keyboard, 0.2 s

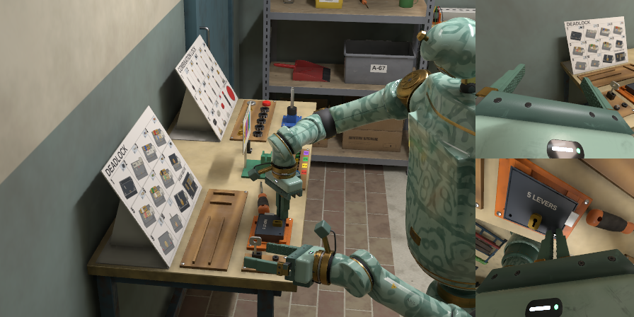R 116 927 1546, 0 100 0, -51 0 86, 8. L 45 787 1145, -91 7 41, 41 30 86, 110. Base. Camera 966, 0 44 90, 100 1 0

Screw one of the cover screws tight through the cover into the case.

R> e25 x8
